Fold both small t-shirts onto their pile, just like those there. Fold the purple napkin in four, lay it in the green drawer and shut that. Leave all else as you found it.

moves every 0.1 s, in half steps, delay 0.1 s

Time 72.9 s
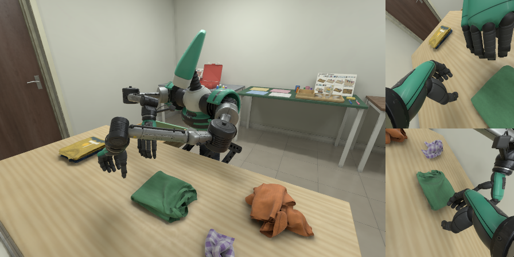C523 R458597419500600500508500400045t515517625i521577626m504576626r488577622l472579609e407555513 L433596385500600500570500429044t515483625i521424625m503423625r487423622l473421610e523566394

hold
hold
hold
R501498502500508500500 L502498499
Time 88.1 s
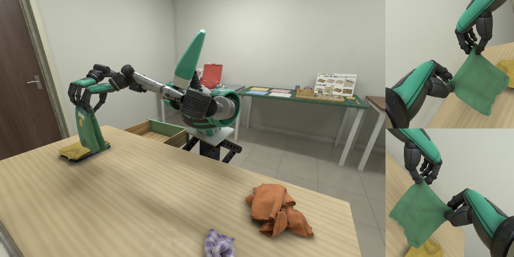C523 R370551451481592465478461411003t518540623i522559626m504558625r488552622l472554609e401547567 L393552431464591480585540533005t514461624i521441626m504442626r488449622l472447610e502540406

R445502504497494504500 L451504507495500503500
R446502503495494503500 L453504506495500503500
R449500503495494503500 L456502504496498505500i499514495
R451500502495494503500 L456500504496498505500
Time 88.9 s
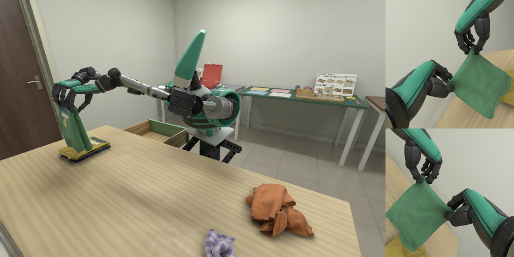C523 R349552452479588458488455411003t518540623i522560626m504558625r488552622l472554609e399551562 L373552433460588474582547532004t514460624i521440626m504442627r488449622l472447610e488541418

R455504502495494503500 L462504505496500505500e475502530
R457504501495494503500 L463506503494500506500e477502529
R459506500496494505500 L464506502494498506500e478502531
R459504500494494506500 L465506503496498505500
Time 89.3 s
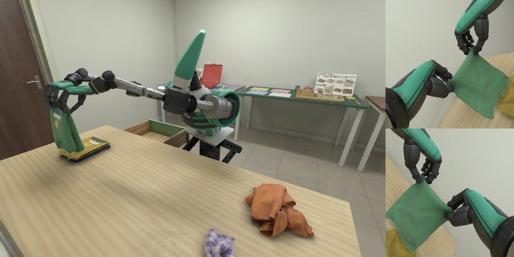C523 R339553452480586454493452413003t519541623i522560626m504558625r488552622l472554609e398553556 L364553434458586471581551531004t515460624i521440626m504442627r488449622l472447610e483541425

R457508501493496504500 L463508504496498505500
R455514502493496504500 L463514503494498506500
R456518499494494506500t498513495i498488496m500496498 L463520503494498506500
R458524498494494506500t499515494i498487496m500495498 L463524503494496506500
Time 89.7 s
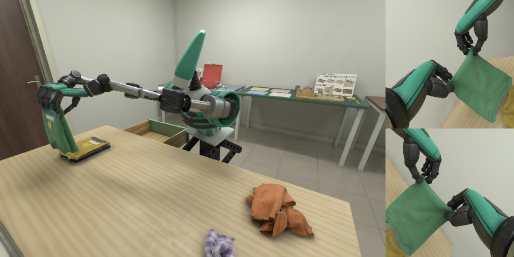C523 R330555452479583449499448415003t519541623i522560626m504558625r488552622l472554609e398555548 L356555435455583467578554530004t515460624i521440626m504442627r488449622l472447610e477543433

R461526499493496504500t498513495i499488496 L465528503492494507500
R466530501493496504500t499515494i500486495r500499500 L470530503492494507500
R476532502494494506500t498513495i500487496 L480530502494494506500
R486532503496496505500t498507497i499490497m500497499 L490530503496494505500
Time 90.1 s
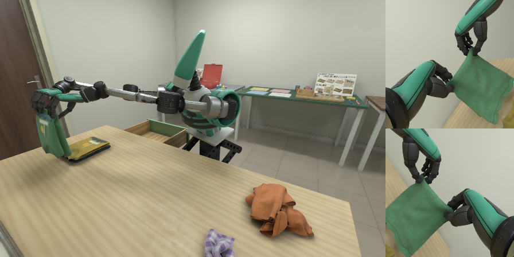C523 R321561451479580444504443418003t519541623i521560626m504558625r488552622l472554609e399555537 L348561436453579461575559530004t515460624i521440626m504442627r488449622l472447610e472548444

R496532505499498503500t498509497i499489497 L497534504
R499532507t498512496i499488496m501496499 L501536506
R502526512t498514494i499487495m501495498 L508532509
R508522518502498499500t499517494i499486495l501499500 L512524514502498499500
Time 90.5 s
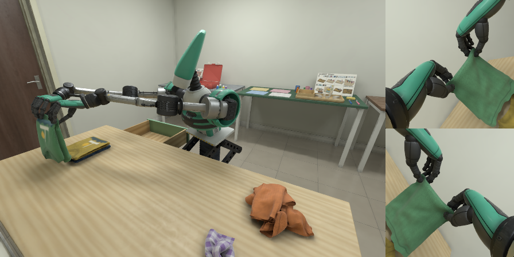C523 R320568452478578442507442419004t518540624i522559627m504558625r488552622l472554609e399558535 L346568438452578459573561531004t515460624i521440626m504442627r488449622l472447610e471552446

R515514526503500498500t499517493m500494498e492518555 L516516521503498496500
R518508531505500497500e496514562 L520512528504500495500
R520508535505500497500i498485495r500499500e498512561 L522510531506500494500
R520512532504500495500t498517493m500494497l500499500 L519512530506500494500
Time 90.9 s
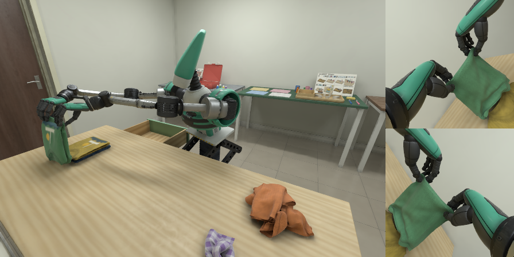C523 R322572457479580444507444418003t519541624i522560627m504557626r488552622l473553609e397562545 L349572442454579460574560532004t515460624i521440626m504442627r488449622l472447610e472552443

R519510533506500494500 L518510529506500494500e503492494
R519510533507500496500 L519512530506500494500e503490496
R519510533507500496500 L521512529504498495500
R519512533507500496500 L521514529504498495500
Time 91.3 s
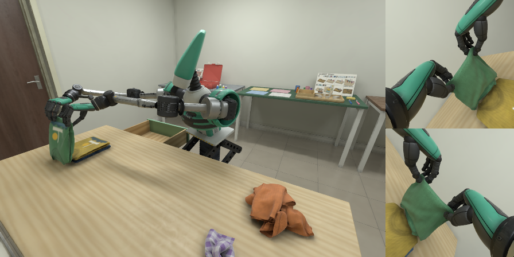C523 R326575464481583447505447415003t518541624i520560627m504557625r488551622l473552609e398564556 L353575449456582463576556535004t515460624i521440626m504442627r488449622l472447610e472551442

R518516531505500497500 L518516529506500494500
R517518530504500495500 L517518527506500494500
R517518530506500494500 L517520527506500494500
R517518530507500496500 L517520527506500494500
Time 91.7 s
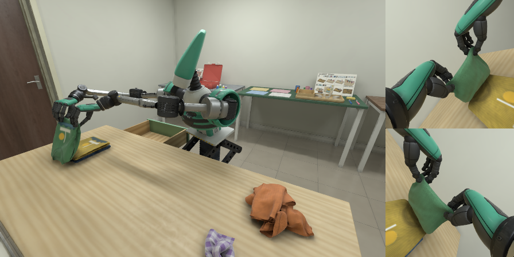C523 R330578470483585450504450413003t518541624i520560627m504556625r488551622l473552609e399566564 L357579456459585466577552537004t515460624i521440626m504442627r488449622l472447610e472552442

R517520530505500497500 L519520526505500497500
R517522530505500497500 L520522528505500497500
R518522529505500497500 L517524527504500495500
R518524529505500497500 L517524527504500495500
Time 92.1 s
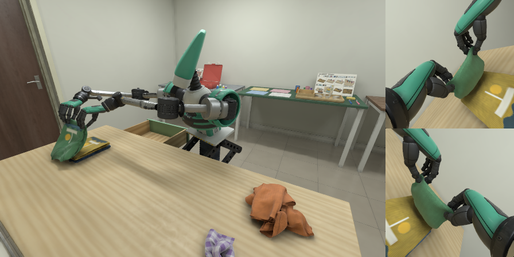C523 R333583476485587454503454411003t518540624i520560627m504556625r488551622l473552609e401567571 L360583462461587469578549539004t515460624i521440626m504442627r488449622l472447610e472554441

R517524530 L517526527504500495500
R517526530504500495500t499518493 L519528526
R516528528 L517528527503500496500e498524501
R516528525505500497500 L516528525504500495500
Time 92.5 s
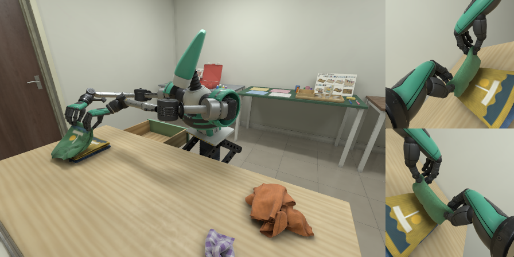C523 R337588482487589456502456410003t518540624i520560627m504556625r488551622l473552609e403568578 L364589468463588471579546540004t515460624i521440626m504442627r488449622l472447610e472556442

R515528523i500484495 L515530523
R514528524503500498500r500499500e512494525 L517530522503500498500
R515530523i500484494m501494498 L517532522
R515530523503500498500t499519492l500499500 L514532522503500496500
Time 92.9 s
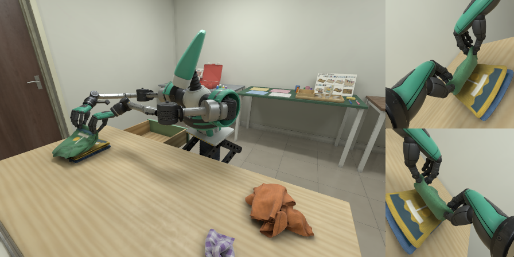C523 R340595488488590458502458409003t518540624i521559627m504556625r488550622l473552609e406568583 L367595473464590474580544541004t515460624i521440626m504442627r488449622l472447610e471560442

R513532523 L514532522e499524507
R513532523 L516532521e500534504
R514530522502500499500 L515530519
R514530522 L513530520
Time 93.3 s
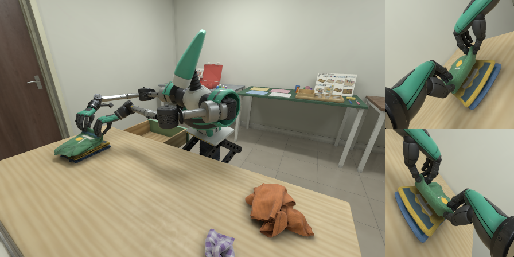C523 R342601492489591459502459409003t519540624i522559627m504556626r488550622l473551609e408568588 L370602478465590474580543541004t515460624i521440626m504442626r488449622l472447610e471565444

R512528521 L513528520
R512526521 L513528520e500524509
R510516513 L510518513e500520504
R505506504
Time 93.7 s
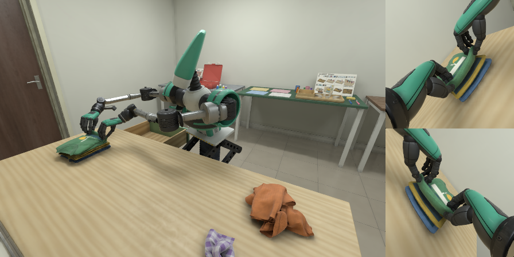C523 R345608497489591460502460409003t519540624i522559627m504556626r488550622l473551609e411568592 L372608482465590474580543541004t515460624i521440626m504442626r488449622l472447610e471570445

hold
R501500502
Lt502482493
R503500505t498513495i498488496m500496498r500502500l500503500 L504502503t501487495i499511496m501506497r500498500l500498500
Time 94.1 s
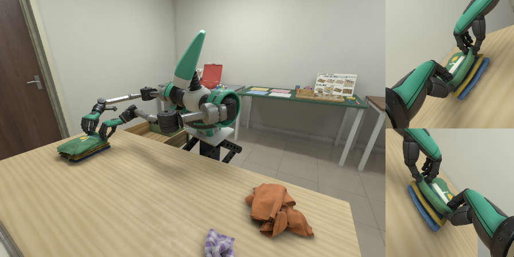C523 R345608497489591460502460408003t519540624i522559627m504556626r488550622l473551609e411568592 L372609483465590474580543541004t515460624i521440626m504442626r488449622l472447610e471571445

R503500505t497504498i499494497m500499499r500506500l500505500 L505502504t501497499i499506498m500502498r500495500l500495500
R504498507t496491500i499504499m500506500r500510500l499510500 L506502503t500508501i500497499m500495499r500489500l501492500
R504498507t496496500i499498499m500501500r500506500l500506500 L506500503t500505501i500502499m500499499r500494500l500494500
R504498507t496491500i499503499m500506500r500509500l499509500 L506500503t499510500i500496499m500494500r500492500l500494500
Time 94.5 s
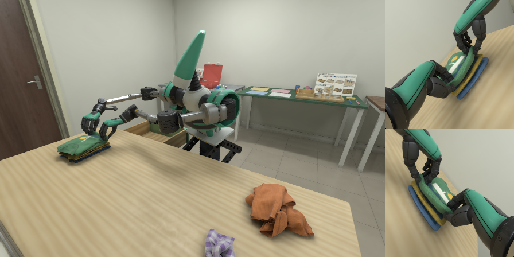C523 R345608498489591460502460408007t518537624i522560626m504558625r488556621l472557609e411568593 L373609483465590474581543541008t516463624i521439626m504440625r488443622l472442609e471571445

R505500504t499496500i500502499m500503500r500505500l500505500 L505498504502500499500t499505500i500499499m500498500r500497500l500495500
R505500504t500493500i500508500m500508500r500509500l500508500 L505498504t500508499i500493499m500493500r500493500l500492500
R505498504t500491500i500511500m500510500r500510500l500510500 L505498504t500509500i500490500m500491500r500490500l501491500
R503490505t500492500l500509500 L505490504t500507500i500492501l500491500
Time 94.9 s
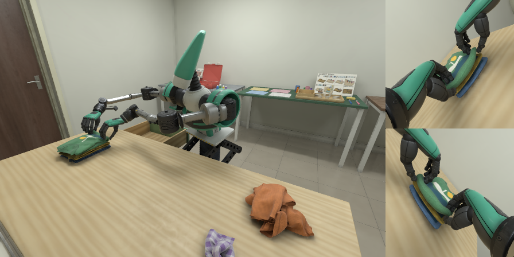C523 R346608499489591460501460408020t515530624i521564625m504564625r488564621l472566609e412567594 L374609484466591475581542542021t515472624i521436625m504435625r488436622l473435610e471571445

R502482503i500504500 L505478504
R502474503 L505470504
R502470503 L505468502
R505466504501500497500 L508464498502500499500
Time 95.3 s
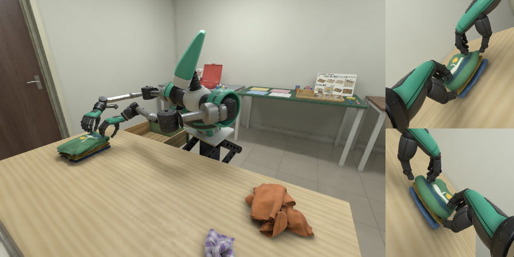C523 R346605500489591460501460408035t515522624i521572625m504572625r488572621l472575609e413566594 L375605485466591475581542542036t515479624i521428626m504428625r488427622l472426610e471570445

R506464503503502496500 L508462493503500496500
R506462503504504495500 L510458490504500495500e505476484
R510460501504504495500 L514458483506502494500e507466475
R514458501506506494500 L518458479507502496500e511458466
